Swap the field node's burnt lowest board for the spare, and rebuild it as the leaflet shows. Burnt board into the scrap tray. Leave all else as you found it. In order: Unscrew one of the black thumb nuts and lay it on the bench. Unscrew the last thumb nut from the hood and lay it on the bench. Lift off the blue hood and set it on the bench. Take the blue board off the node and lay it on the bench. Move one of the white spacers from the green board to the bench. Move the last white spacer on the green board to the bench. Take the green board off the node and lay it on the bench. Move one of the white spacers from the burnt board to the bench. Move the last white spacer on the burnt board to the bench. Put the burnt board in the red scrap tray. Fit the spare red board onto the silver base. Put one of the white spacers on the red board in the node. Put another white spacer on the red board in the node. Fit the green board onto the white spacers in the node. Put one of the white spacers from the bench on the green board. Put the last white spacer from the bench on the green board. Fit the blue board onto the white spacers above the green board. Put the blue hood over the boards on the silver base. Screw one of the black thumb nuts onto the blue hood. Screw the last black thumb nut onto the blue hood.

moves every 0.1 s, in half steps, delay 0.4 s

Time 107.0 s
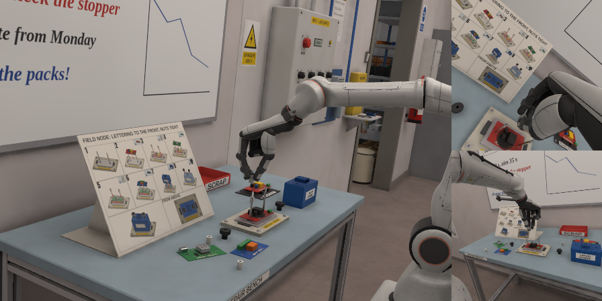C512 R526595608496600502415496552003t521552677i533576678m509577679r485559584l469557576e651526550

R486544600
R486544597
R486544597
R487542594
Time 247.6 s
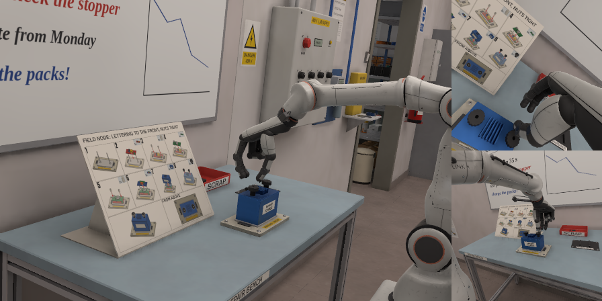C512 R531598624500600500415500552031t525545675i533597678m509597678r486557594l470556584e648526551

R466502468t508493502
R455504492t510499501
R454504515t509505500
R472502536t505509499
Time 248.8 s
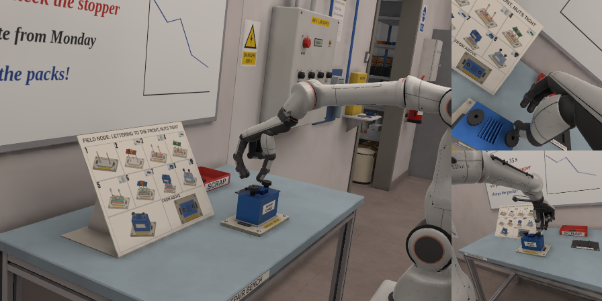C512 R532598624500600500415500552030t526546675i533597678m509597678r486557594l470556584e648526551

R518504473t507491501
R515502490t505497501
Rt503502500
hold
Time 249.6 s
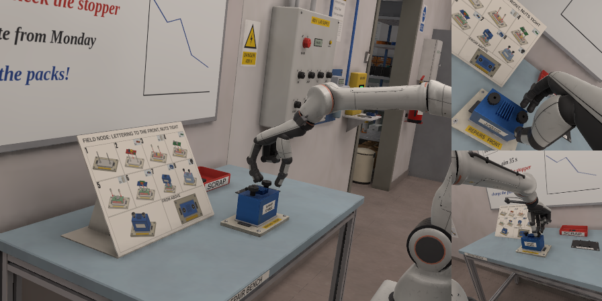C512 R539598614500600500415500552043t521533677i533597678m509597678r486557594l470556584e657527545

Rt500506500i500493500m500494500
Rt500505500i500493500m500494500
Rt500505500i500494500m500494500
Rt500505500i500493500m500494500
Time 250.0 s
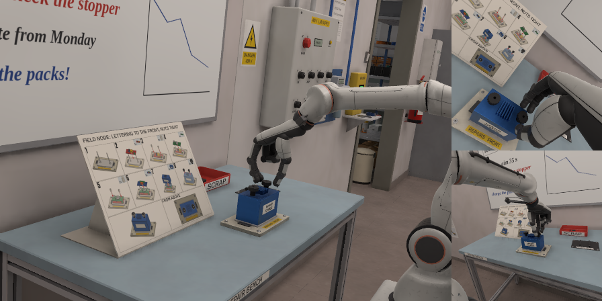C512 R539598614500600500415500552033t521539677i533594679m509593678r486557594l470556584e657527545

Rt500503499i500496499m499498499
R502500499t501510497i499494498m499496498r500500497l500500498
Rt501516495i498492497m499493496r500500496l501500496
R502500499500504500500t502518494i498491496m500492496r500500496l501501496
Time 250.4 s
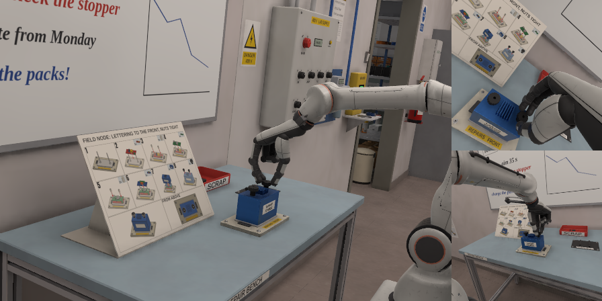C512 R539598614500600500415500552022t521544677i534588679m509587679r486557594l470556584e657527545

R502500499500522500500t502518495i498489497m500491497r500500496l501501496
R502498499500540500500m500491497r500500496l501501497
R502498499500550500500i498489497r500501496l500501497
R500500500500552500500r500501496l500501497
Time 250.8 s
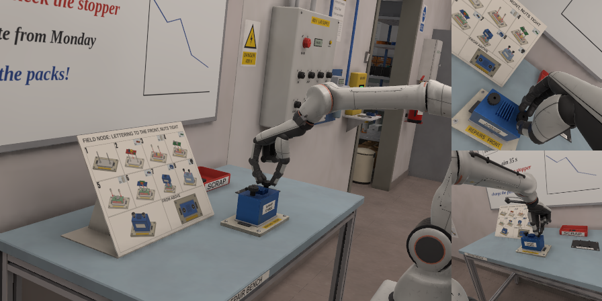C512 R539598614500600500415500552019t521546676i534586679m509585678r486557591l470556581e657527545

R500500500500558500500
R502500499501566497500t504517495m499490496r499501496l500501497
R503500501501574497500
R501500502501586497500
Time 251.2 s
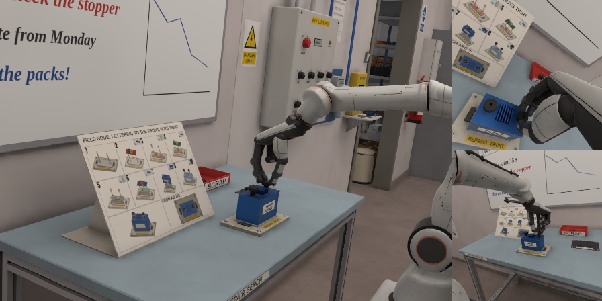C512 R539598614500600500435500576018t520547676i534586679m509586678r486557586l470558577e657527547

R501500502501596497500t507517495r500502498l500501498
R500500500501602497500
R500504500498598497500t510514497i498493498m500495498l500500499
R497510499498566497500t502503499i500498499m500497498l501499501
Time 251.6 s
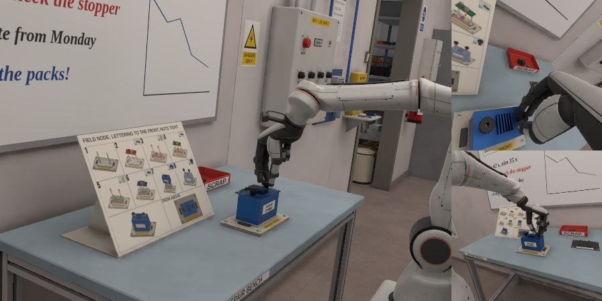C512 R539598614499600500481500598018t518547676i534586679m509586678r486558582l469559574e647526552

R497510499497526495500t502504499r500501501
R500510500t502505498i500499500
Rt503506498m500495498
R502510499499500498500t503507498i499498500
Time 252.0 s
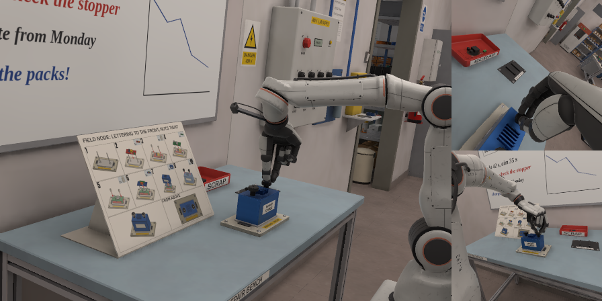C512 R539597614498600501550500587004t520555674i533578676m508582677r486560580l469560572e627528558

Rt503503499i500502500m500498498r499499502l501499502
Rt502492501i500511501m500507500r500498506l500500504
Rt502483503i501518502m501513501r500495507l501498509
Rt501480503i501519503m501514502r500498509l501498508
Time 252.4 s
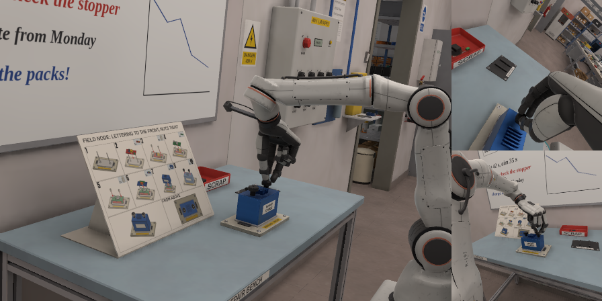C512 R539597614500600501555500584004t520555674i533578676m508582677r486561581l469559573e626528558

Rt501477504
Rt501480503i500503500m500503500r500501505
Rt500496501r500500502l500499502
R503496501t500503500r500500501
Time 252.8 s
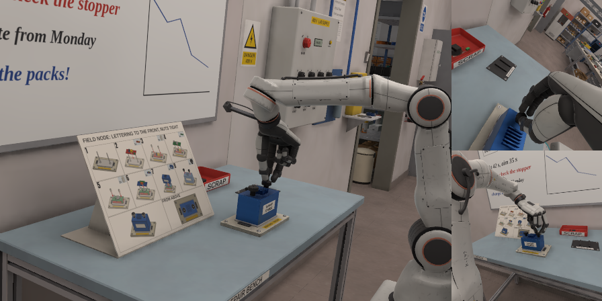C512 R539597615500600501555499584018t521552674i533592678m509592678r486557588l470557580e626528558

R503478501t500505499
R504456502
R508442509500494500500
R515440514500488500500
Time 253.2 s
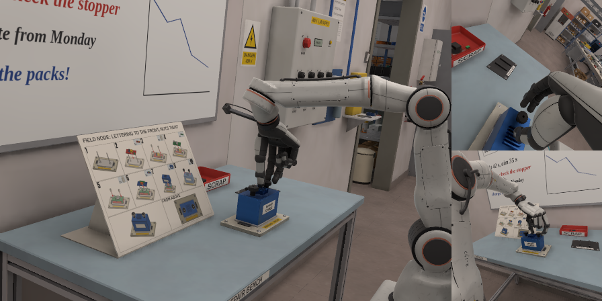C512 R539598614500600500555500584045t522531677i534597678m509597678r486557594l470556584e625528558

R519452516500478500500
R521466517500470500500
R521478517500468500500
R524478520500466500500
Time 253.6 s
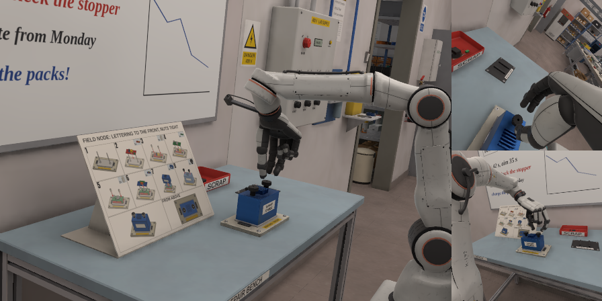C512 R540589615500600500552500585041t522535676i534597678m509597678r486557594l470555585e628528558

R525480522501466502500
R525480522501466502500
R526480523501466502500
R525480522501468502500
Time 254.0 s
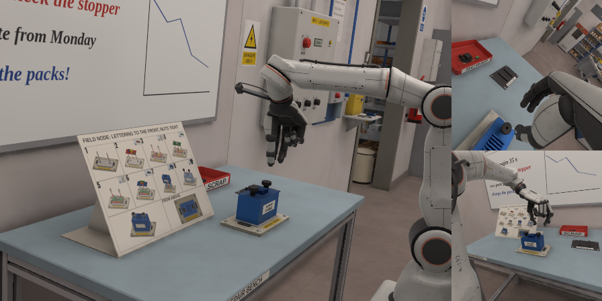C512 R544582619501600500532500595041t522535676i534597678m509597678r486557594l470555585e638526555

R525480522501466502500
R526480523501466502500
R526480523501468502500
R526480523501466502500
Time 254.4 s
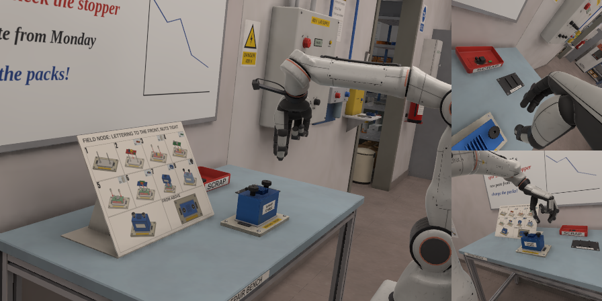C512 R549578624501600500506500600041t522535676i534597678m509598678r486557594l470555585e648526552

R525482522501468502500
R525482522501468502500
R524482520501470502500
R521484520501474502500
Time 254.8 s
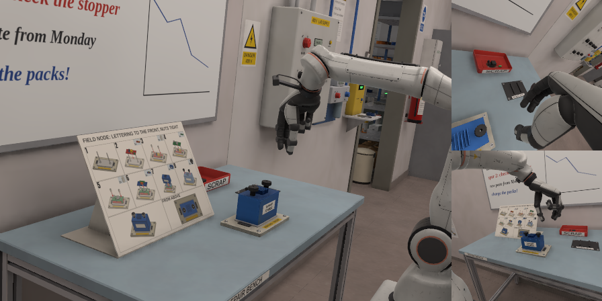C512 R554573629501600500480500598041t522535676i534598678m509598678r486557594l470555585e655527547

R515488514501482502500
R510492508501490502500
R504496502500496500500
hold
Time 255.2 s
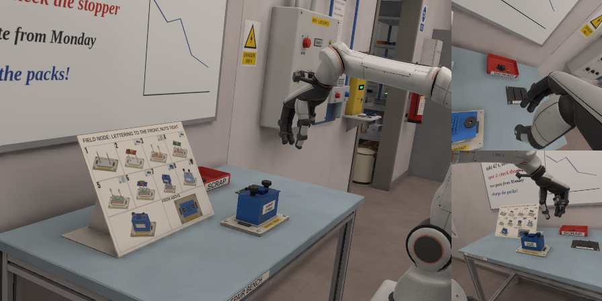C512 R559570634500600500456500590041t522535676i534598678m509598678r486557594l470555585e657528543

hold
hold
hold
hold
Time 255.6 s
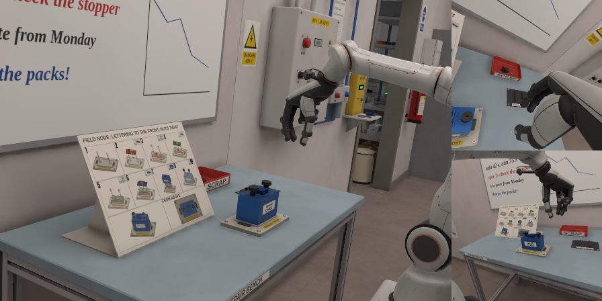C512 R561568635500600500450500587041t522535676i534598678m509598678r486557594l470555585e657528542

hold
hold
hold
hold
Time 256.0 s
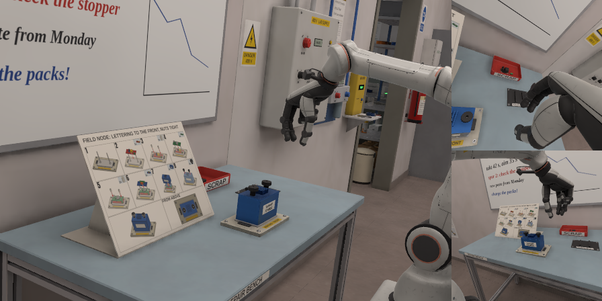C512 R561568635500600500450500587041t522535676i534598678m509598678r486557594l470555585e657528542

hold
hold
hold
hold
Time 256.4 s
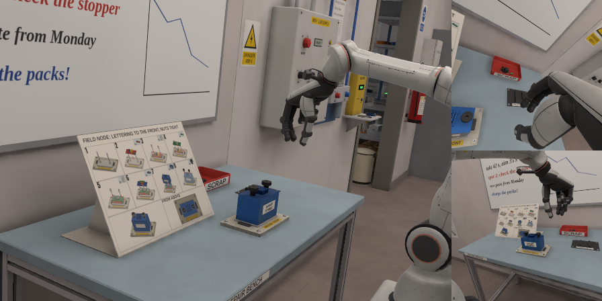C512 R561568635500600500450500587041t522535676i534598678m509598678r486557594l470555585e657528542

done
